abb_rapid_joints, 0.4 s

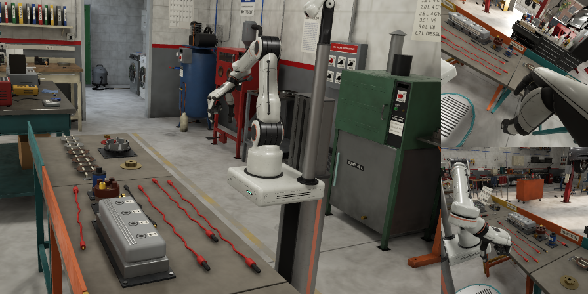R joints 103 9 104 -115 -103 103, 78 -415 1147, -2 14 -99, 100 1 -1, 52, tips 21 14 177, 21 112 176, 9 62 105, -14 57 94, -30 55 85. Torso joints 595. Base. Camera 1074 1602 1622, -43 -86 -26, -90 43 6
MoveAbsJ [103.1,8.9,104.2,-114.6,-102.9,103.0], vmax, fine, tool0;
g_MoveTo 51.6;
Set_thumb [21.1,14.1,176.9];
Set_index [21.4,112.1,176.1];
Set_middle [8.6,61.8,105.4];
Set_ring [-13.8,56.8,93.8];
Set_little [-30.5,54.9,85.0];
Set_torso [595.0];
Set_base [0.0,0.0,0.0];

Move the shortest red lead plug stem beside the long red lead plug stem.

MoveAbsJ [90.1,8.1,106.8,-113.1,-95.8,110.6], vmax, fine, tool0;
g_MoveTo 28.2;
Set_thumb [22.7,30.2,157.1];
Set_index [24.3,93.4,156.1];
Set_middle [8.6,61.8,105.3];
Set_ring [-13.8,56.9,93.8];
Set_little [-30.2,54.9,84.8];
Set_base [0.0,0.1,0.0];
